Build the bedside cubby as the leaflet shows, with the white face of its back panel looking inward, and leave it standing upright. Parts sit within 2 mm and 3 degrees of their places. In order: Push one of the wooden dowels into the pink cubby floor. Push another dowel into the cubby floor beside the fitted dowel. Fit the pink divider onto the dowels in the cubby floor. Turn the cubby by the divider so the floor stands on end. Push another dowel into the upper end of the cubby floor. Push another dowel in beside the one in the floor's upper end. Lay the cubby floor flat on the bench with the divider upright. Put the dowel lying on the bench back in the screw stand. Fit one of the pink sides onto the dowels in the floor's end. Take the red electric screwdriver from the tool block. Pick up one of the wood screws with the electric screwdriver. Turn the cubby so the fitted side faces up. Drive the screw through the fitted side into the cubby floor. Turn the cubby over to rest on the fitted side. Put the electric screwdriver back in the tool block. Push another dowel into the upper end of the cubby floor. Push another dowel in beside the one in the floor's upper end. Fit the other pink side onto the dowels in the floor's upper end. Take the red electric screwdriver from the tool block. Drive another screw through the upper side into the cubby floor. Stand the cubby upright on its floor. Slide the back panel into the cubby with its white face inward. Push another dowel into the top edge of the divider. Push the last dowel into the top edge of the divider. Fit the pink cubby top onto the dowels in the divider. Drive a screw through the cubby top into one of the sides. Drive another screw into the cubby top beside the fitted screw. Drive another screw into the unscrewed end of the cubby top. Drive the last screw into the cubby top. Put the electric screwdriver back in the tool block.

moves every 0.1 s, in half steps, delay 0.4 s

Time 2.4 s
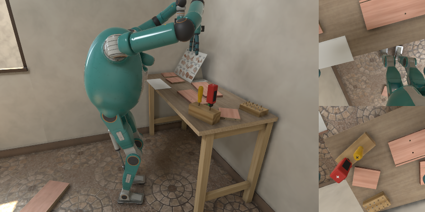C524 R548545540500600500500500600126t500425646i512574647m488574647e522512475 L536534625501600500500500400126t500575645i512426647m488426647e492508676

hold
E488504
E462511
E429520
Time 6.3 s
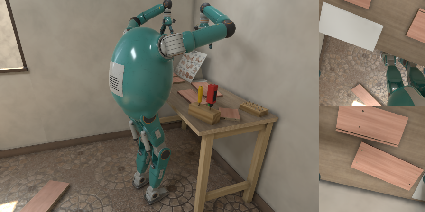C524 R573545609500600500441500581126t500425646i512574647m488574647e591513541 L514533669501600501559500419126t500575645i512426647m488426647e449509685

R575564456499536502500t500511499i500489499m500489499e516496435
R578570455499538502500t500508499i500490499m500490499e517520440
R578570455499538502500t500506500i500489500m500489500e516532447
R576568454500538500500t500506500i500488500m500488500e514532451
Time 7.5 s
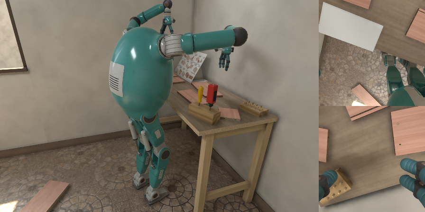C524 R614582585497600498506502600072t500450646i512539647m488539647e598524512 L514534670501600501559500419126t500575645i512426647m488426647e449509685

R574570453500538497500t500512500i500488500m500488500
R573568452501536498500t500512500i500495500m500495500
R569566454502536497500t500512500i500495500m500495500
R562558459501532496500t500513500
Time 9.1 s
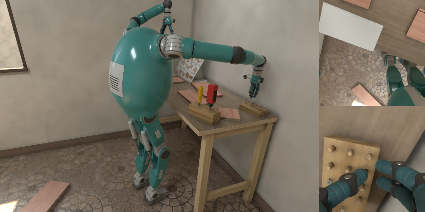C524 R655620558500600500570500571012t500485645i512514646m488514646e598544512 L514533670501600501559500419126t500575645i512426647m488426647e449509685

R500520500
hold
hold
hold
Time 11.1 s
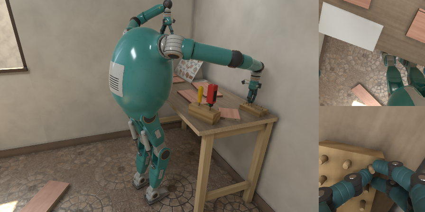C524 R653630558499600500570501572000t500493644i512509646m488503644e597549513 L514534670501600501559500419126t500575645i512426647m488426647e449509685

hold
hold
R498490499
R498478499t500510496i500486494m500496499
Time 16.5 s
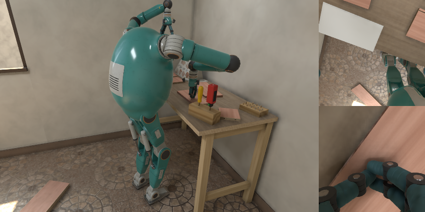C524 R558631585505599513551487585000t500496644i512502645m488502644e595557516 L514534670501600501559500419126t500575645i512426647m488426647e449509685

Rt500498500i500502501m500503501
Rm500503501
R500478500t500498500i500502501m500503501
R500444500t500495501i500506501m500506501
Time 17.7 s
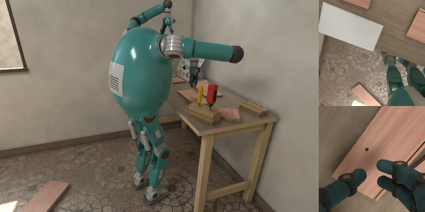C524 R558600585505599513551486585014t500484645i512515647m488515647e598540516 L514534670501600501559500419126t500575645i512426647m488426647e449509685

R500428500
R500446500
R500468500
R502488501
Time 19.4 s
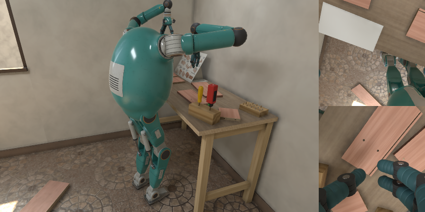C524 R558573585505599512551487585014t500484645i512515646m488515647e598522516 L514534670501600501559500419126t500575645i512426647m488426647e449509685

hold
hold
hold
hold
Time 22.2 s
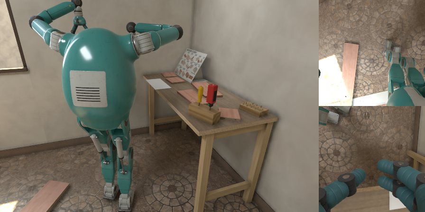C524 R440574607494599511465487593014t500484645i512515646m488515647e519522596 L346534625500600501600500496126t500575645i512426647m488426647e294509584

B476517552
B479515545
B482513538
B486510531
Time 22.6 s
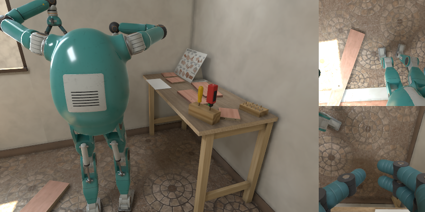C524 R414573597492599510448487584014t500484645i512515646m488515647e494522602 L319534596500600501599500516126t500575645i512426647m488426647e276509545

B490507523
B494505514
B497502506
hold
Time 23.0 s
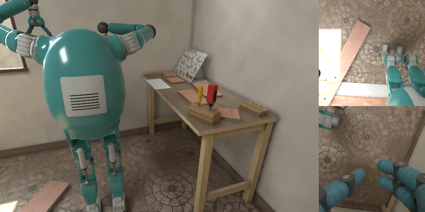C524 R400573588490599509438487577014t500484645i512515646m488515647e478522603 L305534576500600501596500528126t500575645i512426647m488426647e268509521

hold
hold
hold
hold
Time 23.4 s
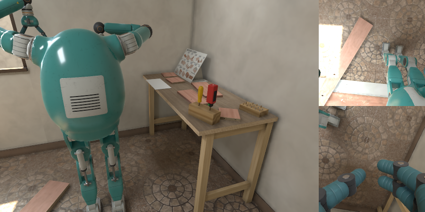C524 R397574586490599509436487576014t500484645i512515646m488515647e475522603 L303534572500600501595500531126t500575645i512426647m488426647e267509515

E500497
E500481
E500452
E500424
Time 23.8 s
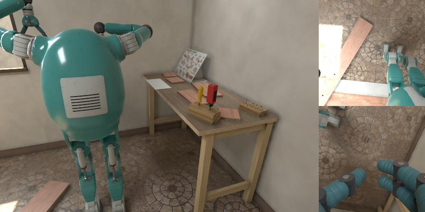C524 R397573587490599509436487576014t500484645i512515646m488515647e475522603 L303534572499600501595500530126t500575645i512426647m488426647e267509515

E500411
E500420
E500447
hold
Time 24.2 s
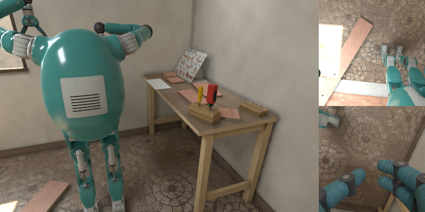C524 R397574587490599509436487576014t500484645i512515646m488515647e475522603 L303534572499600501595500530126t500575645i512426647m488426647e267509515

hold
hold
hold
hold
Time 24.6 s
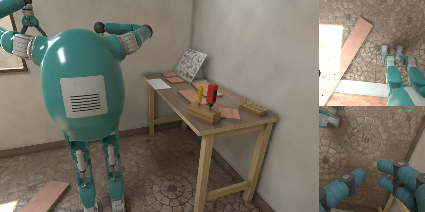C524 R397574587490599509436487576014t500484645i512515646m488515647e475522603 L303534572499600501595500530126t500575645i512426647m488426647e267509515

hold
hold
hold
hold
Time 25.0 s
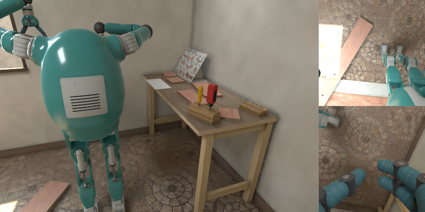C524 R397573587490599509436487576014t500484645i512515646m488515647e475522603 L303534572499600501595500530126t500575645i512426647m488426647e267509515

hold
hold
hold
hold
hold
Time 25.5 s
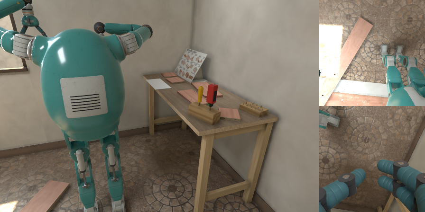C524 R397573587490599509436487576014t500484645i512515646m488515647e475522603 L303534572499600501595500530126t500575645i512426647m488426647e267509515

hold
Lt500497500i500503500m500503500
Lt500488500i500512500m500512500
Lt500488500i500512500m500512500
Lt500490500i500511500m500511500
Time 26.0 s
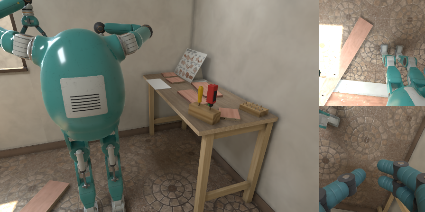C524 R397573587490599509436487576014t500484645i512515646m488515647e475522603 L303534572499600501595500530126t500575645i512426647m488426647e267509515

Lt500493500i500511500m500511500
Lt500494500i500511500m500511500
Lt500494500i500511500m500511500
Lt500494500i500511499m500511499
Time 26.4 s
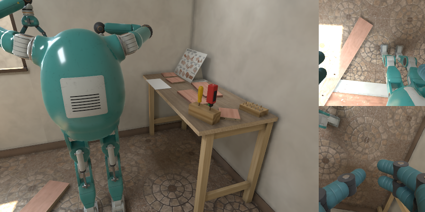C524 R397573587490599509436487576014t500484645i512515646m488515647e475522603 L303534572499600501595500530109t500564646i512438647m488438647e267509515

Lt500493499i500511494m500511494
Lt500492499i500512489m500512489
Lt500491498i500513485m500513485
Lt500491495i500511489m500511489
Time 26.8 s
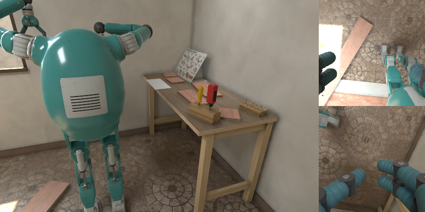C524 R397573587490599509436487576014t500484645i512515646m488515647e475522603 L303534572499600501595500530086t500555646i512452647m488452647e267509515

Lt500491492i500510494m500510494
Lt500490489i500510499m500510499
Lt500488489i500512500m500512500
Lt500490492i500505500m500505500
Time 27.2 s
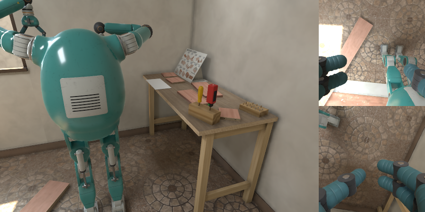C524 R397573587490599509436487576014t500484645i512515646m488515647e475522603 L303534572499600501595500530058t500544644i512469632m488469632e267509515

Lt500493496i500505500m500505500
Lt500495499
Lt500495500
Lt500492500
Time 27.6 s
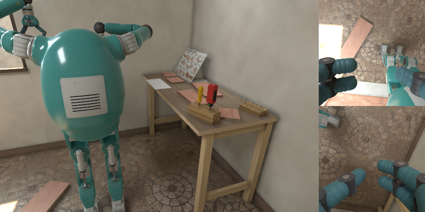C524 R397573587490599509436487576014t500484645i512515646m488515647e475522603 L303534572499600501595500530033t500530631i512480631m488480631e267509515

hold
Lt500495500
Lt500498499i500503499m500503499
Lt500499500i500500499m500500499
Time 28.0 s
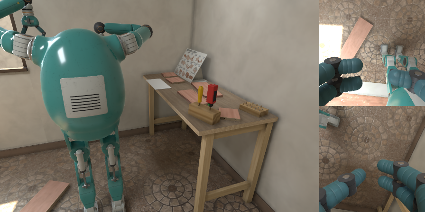C524 R397573587490599509436487576014t500484645i512515646m488515647e475522603 L303534572499600501595500530024t500524630i512483631m488483631e267509515

Lt500499500
Li500499500m500499500
hold
hold
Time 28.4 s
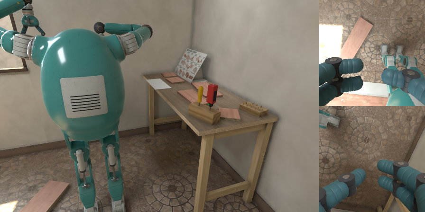C524 R397573587490599509436487576014t500484645i512515646m488515647e475522603 L303534572499600501595500530018t500519629i512484630m488484630e267509515

R500502500 L500502500
R500508500 L499508502
R500516500498500499500e496522513 L499516504498500499500e494518511
R499524502e491536522 L499524504e491528516
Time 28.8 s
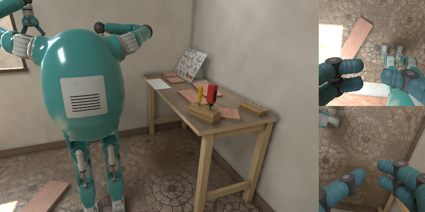C524 R397573587490599509436487576014t500484645i512515646m488515647e475522603 L303534572499600501595500530018t500518629i512483630m488483630e267509515

R499530502498500499500e488546530 L499532504498500499500e487534515
R499526502500500500500e487544527 L499528502500500500500e488532511
R501536498e486554529 L501536498e487538513
R500540500e484556529 L501538498e487540508
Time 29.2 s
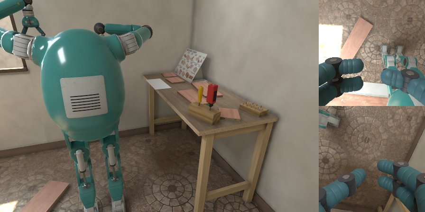C524 R397576586490599507436488576014t500484645i512515646m488515647e474527605 L303537573500600500595500530018t500518629i512483630m488483630e266513517

R500548500e485560527 L500546500e487544506
R500548500e486560523 L501548498e491542503
R500540500e488552519 L501540498e493538502
R501538498e488550519 L501538498e494538504
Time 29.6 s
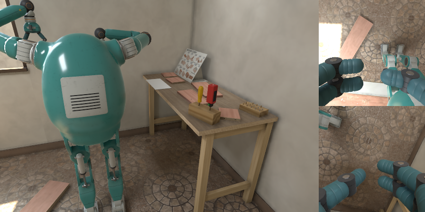C524 R397584587490599507436489576014t500484645i512515646m488515647e471538612 L302545573500600499595501530018t500518629i512483630m488483630e263521519

R500540500e488552517 L501538498e494540504
R500538500e489548515 L500536500e496540505
R500538500e489548513 L500538500e497540503
R500542500e489550513 L501542498e497544503
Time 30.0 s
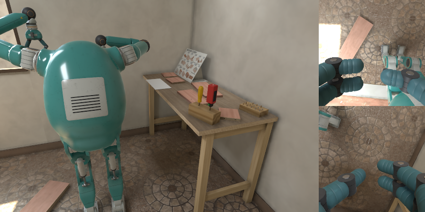C524 R397596586490599507436489576014t500484645i512515646m488515647e469551616 L303556573500600499595500530018t500518629i512483630m488483630e261530520

R500540500e490550511 L501540498e497544503
R500540500502500501500e488550511 L501540498e497544503
R498542499503498499500e479572512 L500542500e497544503
R499540497e467596512 L500540500e497542503
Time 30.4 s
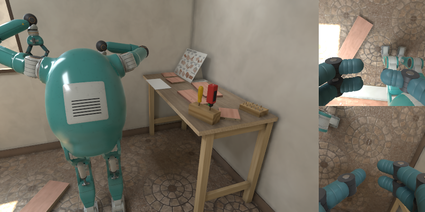C524 R397605587490599507436489576014t500484645i512515646m488515647e466562619 L303565573500600499595500530018t500518629i512483630m488483630e261540521

R498542499e464614507 L500540500e497542501
R499540502e471600505 L500536500e497538501
R501540503498500499500e479586501 L500536500e497538501
R502542501496500499500e485574501 L500538500e497540501
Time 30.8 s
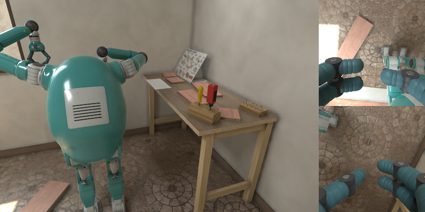C524 R397612586491599508435488575014t500484645i512515646m488515647e462578622 L303573573500600499595500530018t500518629i512483630m488483630e260549522

R499548502496502499500e493566502 L500542500502500501500e496542501
R499546502496500499500e497552503 L500538500e497538501
R499548502496500499500e499550504 L500540500e497538503
R499548502496500499500e499552504 L500540500e497540503
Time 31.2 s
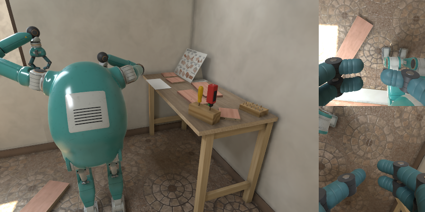C524 R397621587491599506436489576014t500484645i512515646m488515647e457598623 L303581573500600499595500530018t500518629i512483630m488483630e259558522

R499548502496500499500e499550504 L500540500e497540503
R499546502496500499500e498548506 L500538500e496540505
R499550502496500499500e499552504 L500542500e496542505
R499546502496500499500e498550506 L499538502e496538505
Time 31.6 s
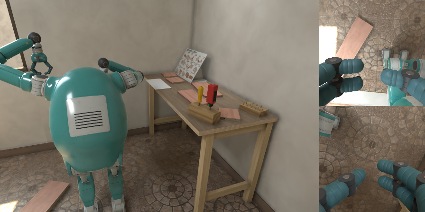C524 R397633587492600503436492576014t500484645i512515646m488515647e456610623 L303591573499600500595501530018t500518629i512483630m488483630e258566523

R499548502496500499500e498550506 L499538502e497538503
R499548504496500499500e498552506 L500538500e496540505
R499548504494500498500e498552506 L500538500e496538505
R499550504494500498500e498552506 L500538500e497538503
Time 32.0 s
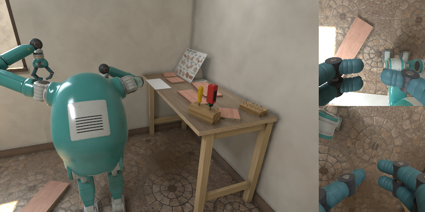C524 R397643587493600500436495576014t500484645i512515646m488515647e456621624 L303599573499600500595501530018t500518629i512483630m488483630e258575523

R499554504496500499500e498556506 L500540500e497540503
R499554504496500499500e498556506 L500540500e496540505
R499552504494500498500e498554508 L500540500e496540505
R499554504494500498500e498556508 L500540500e496540505
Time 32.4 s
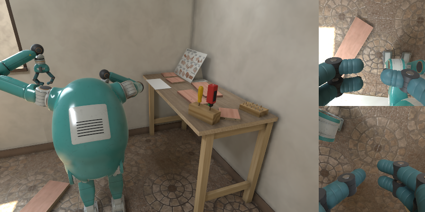C524 R397653588494600497436498577014t500484645i512515646m488515647e455632626 L303607573499600500595501530018t500518629i512483630m488483630e257584524

R498554506496500499500e498558508 L500540500e496540505
R498554506496500499500e498558508 L500538500e497540503
R498556506494500498500e498560508 L500540500e497540503
R499556504494500498500e498560508 L500540500e497542503
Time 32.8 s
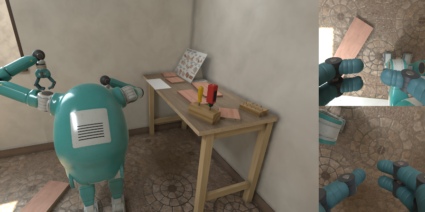C524 R397666589495600493436503576014t500484645i512515646m488515647e455645627 L303617573499600500595501530018t500518629i512483630m488483630e256593525

R499554504496500499500e498558508 L500540500e496542505
R499550504496500499500e495554509 L501534498e496538505
R499542504496500499500e492548512 L501528498e498538508
R499532504e489538513 L501522498e497534510
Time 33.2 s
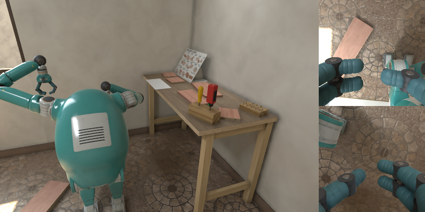C524 R396677590496599489436506576014t500484645i512515646m488515647e455658629 L303625573499600500595501530018t500518629i512483630m488483630e255602526

R499522504498500499500e493526508 L500516500e498524506
R499514502e499516502 L500510500e500512500
L501506498500500500500
hold
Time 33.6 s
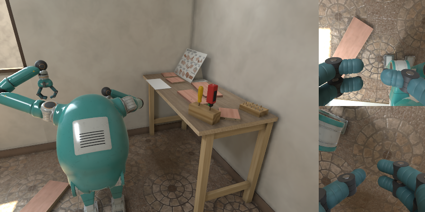C524 R396688590497599487436508576014t500484645i512515646m488515647e453668631 L303632572499600500595501530018t500518629i512483630m488483630e255610527

L500502500
hold
hold
L489532515
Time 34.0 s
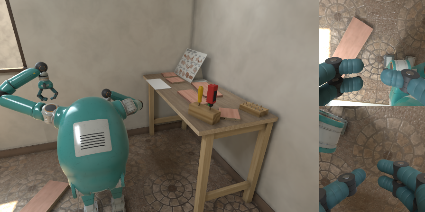C524 R396689591497599486436509576014t500484645i512515646m488515647e453670632 L303633572499600501595500530018t500518629i512483630m488483630e255611527

L477564532498498499500
L468586542498496499500
L464596547498496499500
L461600548498496499500
